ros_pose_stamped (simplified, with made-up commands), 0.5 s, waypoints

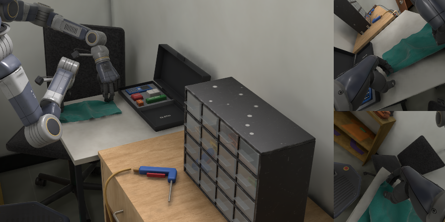R 259 83 0, 0 0 -100, -28 96 0, 23, tips 15 28 124, 24 66 126, 6 66 125, -10 40 65, -21 39 59. L 445 136 0, 0 0 -100, -28 96 0, 21, tips 15 -28 124, 24 -63 126, 6 -66 125, -10 -41 64, -21 -39 58. Base. Camera 314 -1838 996, 17 86 -48, 98 -19 0
right_pose: {position: {x: 0.2592, y: 0.0826, z: 0.0002}, orientation: {x: -0.142, y: 0.990, z: 0.001, w: 0.001}}
right_gripper: {position: 0.0231}
right_thumb: {thumb_x: 0.0152, thumb_y: 0.0280, thumb_z: 0.1242}
right_index: {index_x: 0.0244, index_y: 0.0659, index_z: 0.1258}
right_middle: {middle_x: 0.0063, middle_y: 0.0664, middle_z: 0.1250}
right_ring: {ring_x: -0.0096, ring_y: 0.0402, ring_z: 0.0646}
right_little: {little_x: -0.0214, little_y: 0.0395, little_z: 0.0588}
left_pose: {position: {x: 0.4448, y: 0.1362, z: 0.0002}, orientation: {x: -0.142, y: 0.990, z: 0.000, w: 0.002}}
left_gripper: {position: 0.0213}
left_thumb: {thumb_x: 0.0146, thumb_y: -0.0283, thumb_z: 0.1240}
left_index: {index_x: 0.0239, index_y: -0.0633, index_z: 0.1256}
left_middle: {middle_x: 0.0061, middle_y: -0.0660, middle_z: 0.1249}
left_ring: {ring_x: -0.0096, ring_y: -0.0412, ring_z: 0.0641}
left_little: {little_x: -0.0215, little_y: -0.0393, little_z: 0.0579}
base: {forward: 0.0000, left: 0.0000, turn_left: 0.000}

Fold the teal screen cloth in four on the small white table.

right_pose: {position: {x: 0.2632, y: 0.0768, z: 0.0402}, orientation: {x: -0.141, y: 0.990, z: 0.002, w: 0.002}}
right_gripper: {position: 0.0282}
right_thumb: {thumb_x: 0.0152, thumb_y: 0.0243, thumb_z: 0.1246}
right_index: {index_x: 0.0235, index_y: 0.0691, index_z: 0.1258}
right_middle: {middle_x: 0.0063, middle_y: 0.0694, middle_z: 0.1255}
right_ring: {ring_x: -0.0096, ring_y: 0.0402, ring_z: 0.0663}
right_little: {little_x: -0.0210, little_y: 0.0395, little_z: 0.0595}
left_pose: {position: {x: 0.4399, y: 0.1371, z: 0.0402}, orientation: {x: -0.142, y: 0.990, z: -0.001, w: -0.001}}
left_gripper: {position: 0.0310}
left_thumb: {thumb_x: 0.0148, thumb_y: -0.0223, thumb_z: 0.1249}
left_index: {index_x: 0.0237, index_y: -0.0712, index_z: 0.1255}
left_middle: {middle_x: 0.0061, middle_y: -0.0711, middle_z: 0.1259}
left_ring: {ring_x: -0.0096, ring_y: -0.0402, ring_z: 0.0657}
left_little: {little_x: -0.0211, little_y: -0.0389, little_z: 0.0589}
base: {forward: -0.0004, left: -0.0002, turn_left: 0.000}
